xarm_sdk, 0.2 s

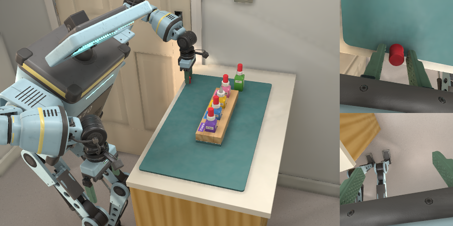R 385 -314 195, 0 0 -100, 0 -100 0, 110. L 256 549 30, 0 0 -100, 14 -99 0, 34. Base. Camera 982 -934 1074, -40 69 -60, 89 45 -6
right.set_servo_cartesian([384.6, -313.9, 194.7, 180.0, -0.2, -0.1])
right.set_gripper_position(850)
left.set_servo_cartesian([255.8, 549.1, 30.1, 180.0, -0.2, 7.8])
left.set_gripper_position(266)
base.move(0.0, 0.0, 0.0)

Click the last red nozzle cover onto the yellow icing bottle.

right.set_servo_cartesian([384.6, -313.8, 194.7, 180.0, -0.2, -0.1])
left.set_servo_cartesian([255.7, 549.1, 30.2, 179.9, -0.1, 7.8])
left.set_gripper_position(133)
base.move(0.0, 0.1, 0.0)
